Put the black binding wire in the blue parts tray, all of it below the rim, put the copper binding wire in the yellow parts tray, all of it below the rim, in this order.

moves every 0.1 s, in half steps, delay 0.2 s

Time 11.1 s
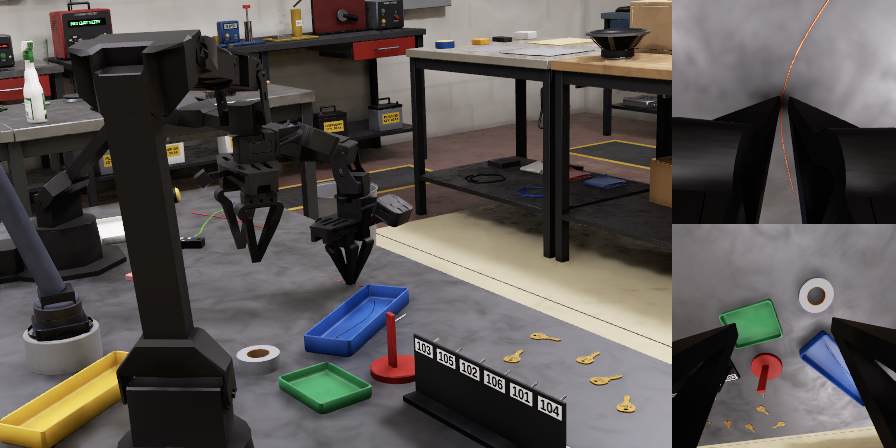C515 R467583531500600500462500592066 L498624621501600501567499574002

L498456487497502494500
L495412482497502492500
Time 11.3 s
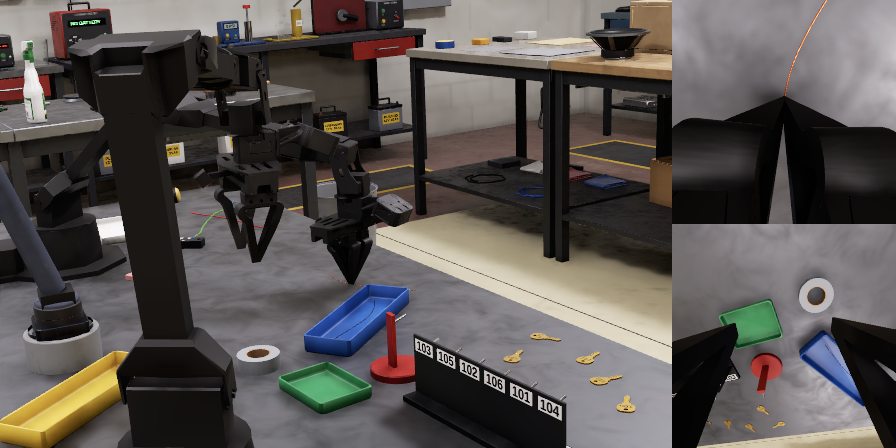C515 R467583531500600500462500592066 L498624620501600500567499574000

L491376478495502490500
L492348473
L496352477
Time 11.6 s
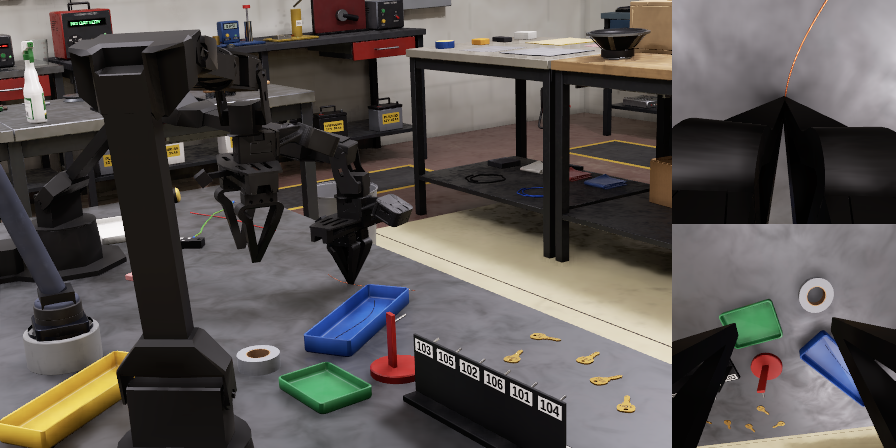C515 R467583531500600500462500592066 L497624620500600501567499574000

L498376484
L501404490
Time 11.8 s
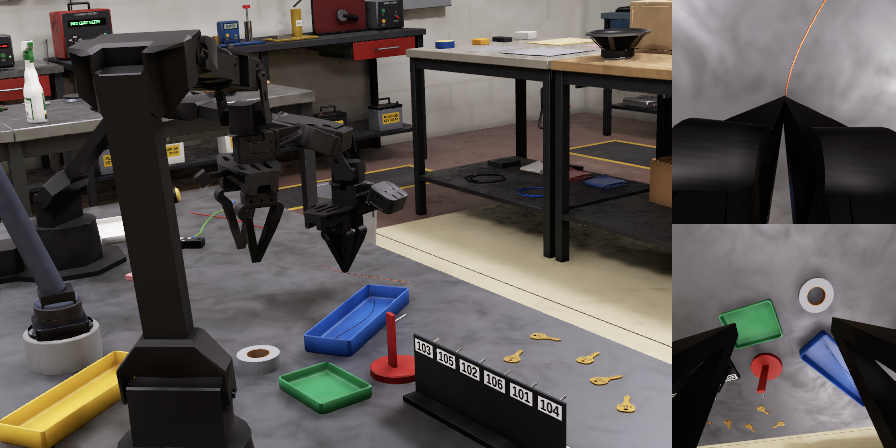C515 R467583531500600500462500592066 L495616619500600501568499574000

hold
hold
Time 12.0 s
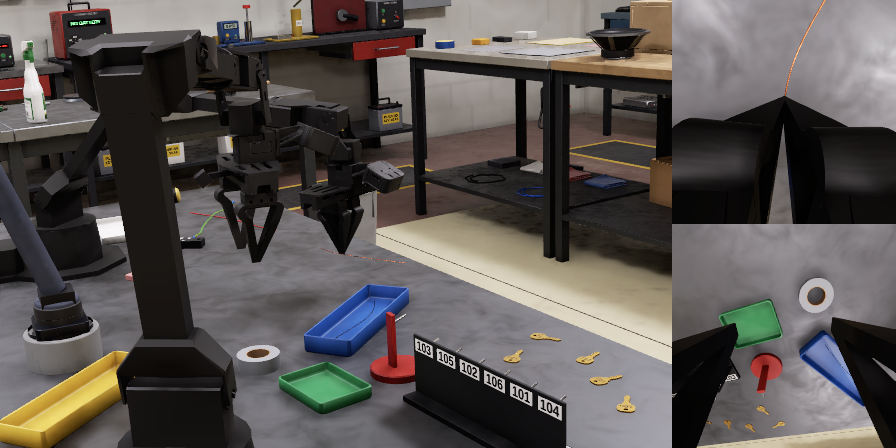C515 R467583531500600500462500592066 L495609618501600501568499574000

hold
L487446482495510490500
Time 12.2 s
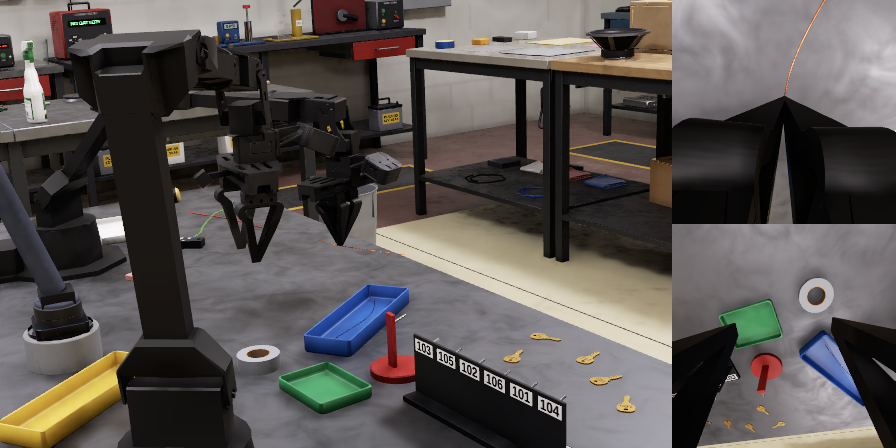C515 R467583531500600500462500592066 L494607617501600501568499574000

L462444467497524492500
L436446445496548493500
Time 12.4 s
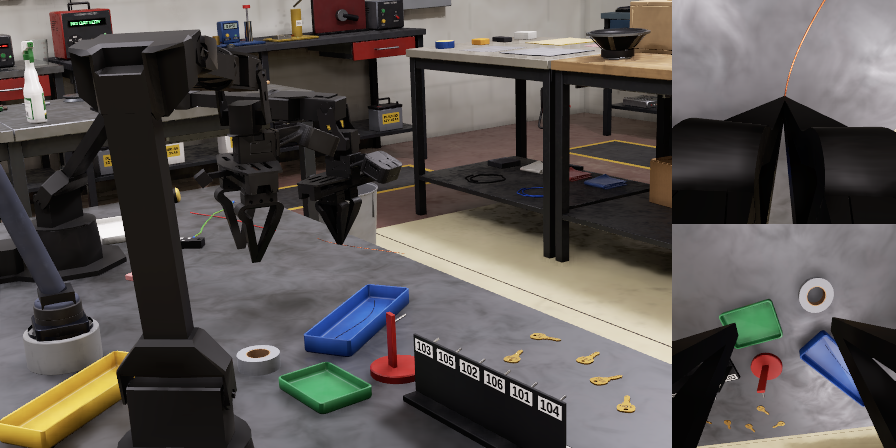C515 R467583531500600500462500592066 L494606617501600501568499574000

L421452426497568494500
L418460412496582493500
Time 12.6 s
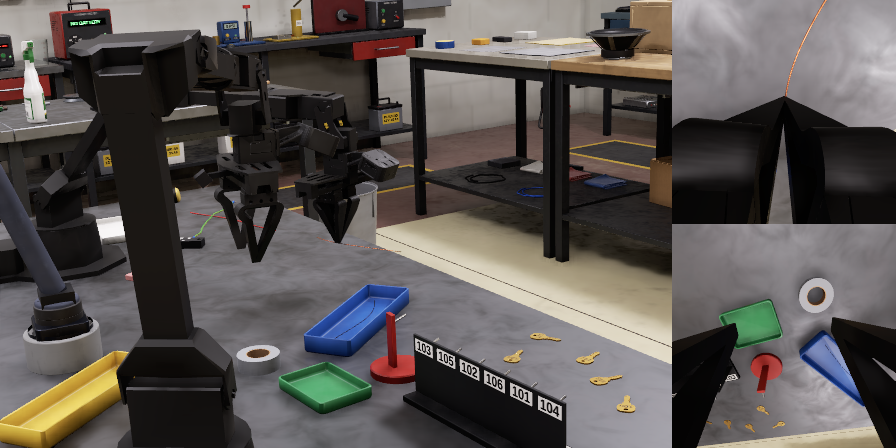C515 R467583531500600500462500592066 L493605617501600501570499571000

L421470409496588493500
L422480410496586493500
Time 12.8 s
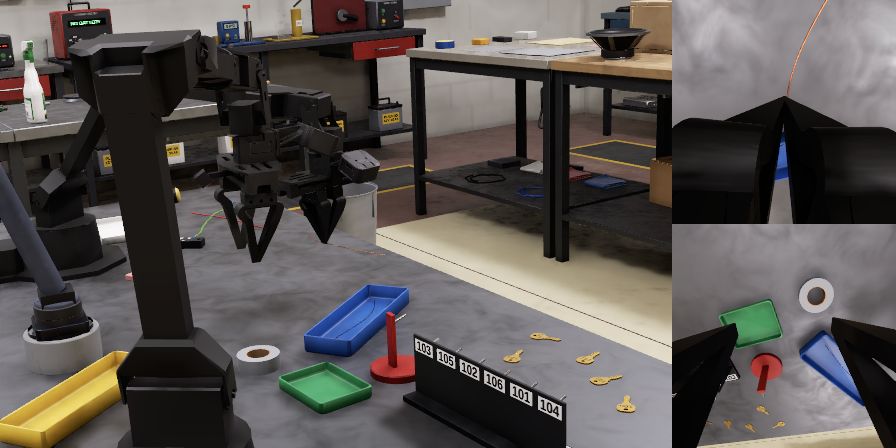C515 R467583531500600500462500592066 L487604612500600501582499558000

L425486419496580493500
L434488433496564493500
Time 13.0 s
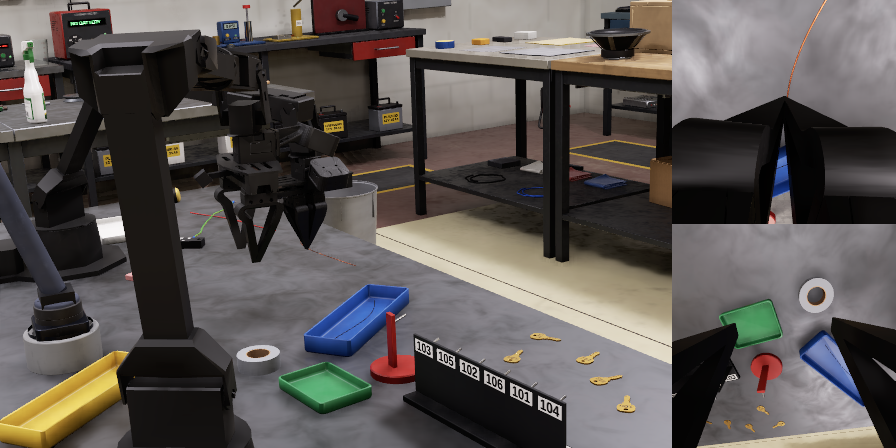C515 R467583531500600500462500592066 L480605605500600500594500535000

L449484446494544492500
L471476467494524492500
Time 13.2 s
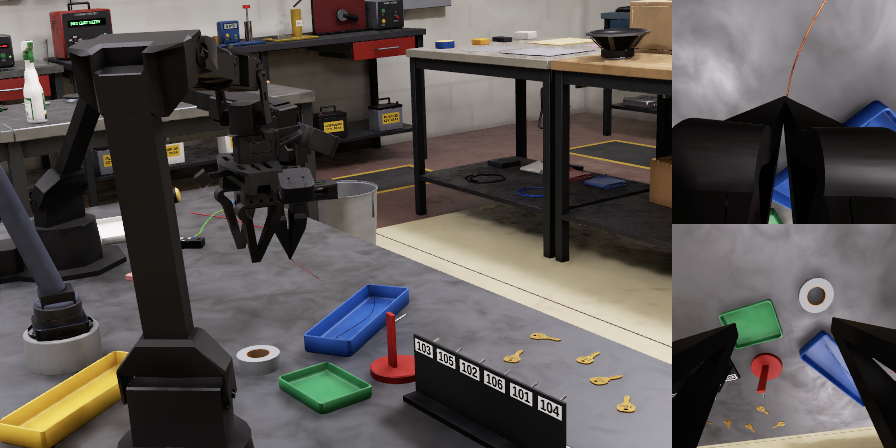C515 R467583531500600500462500592066 L473606598500600501599500512000

hold
hold
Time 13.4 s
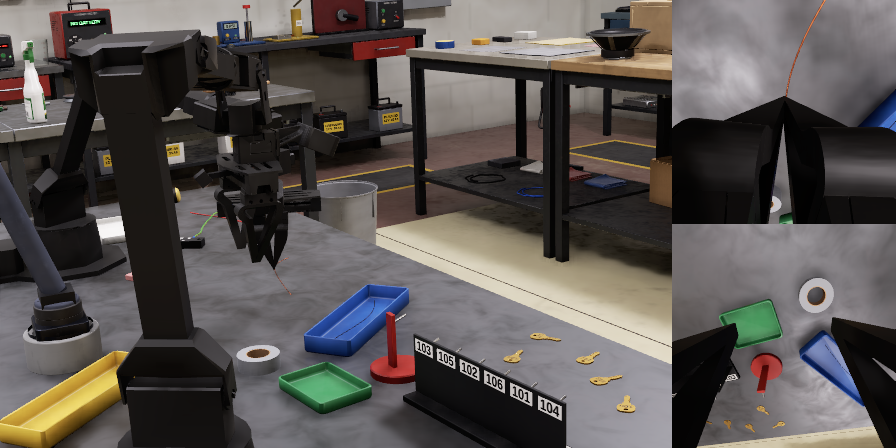C515 R467583531500600500462500592066 L468608593500600500600500496000

hold
L503482500491506492500
